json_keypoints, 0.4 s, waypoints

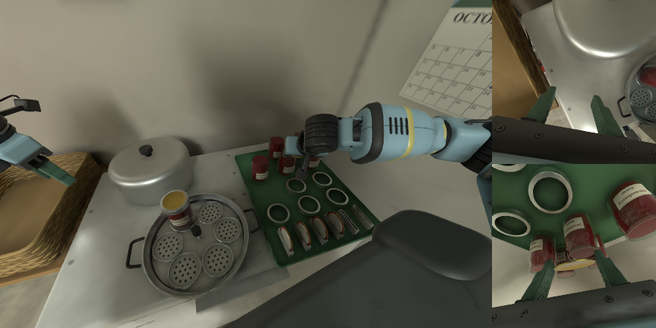R 516 -374 127, 56 -29 -78, 47 88 1, 65. L 605 255 206, 13 -11 -99, -67 -74 -1, 58. Base. Camera 177 -34 495, 67 -30 -68, -41 -91 0
{"right": {"points": [449.3, -339.9, 220.7, 496.1, -411.8, 126.7, 535.8, -337.1, 127.5]}, "left": {"points": [589.2, 267.4, 324.2, 579.2, 225.7, 205.5, 631.6, 283.4, 206.4]}, "base": [0.0, 0.0, 0.000]}

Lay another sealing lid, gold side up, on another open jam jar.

{"right": {"points": [480.9, -334.5, 207.0, 556.7, -401.3, 130.4, 581.4, -323.2, 130.5]}, "left": {"points": [589.5, 267.4, 323.3, 579.3, 225.7, 204.6, 631.8, 283.4, 205.5]}, "base": [0.1, 0.1, 0.000]}
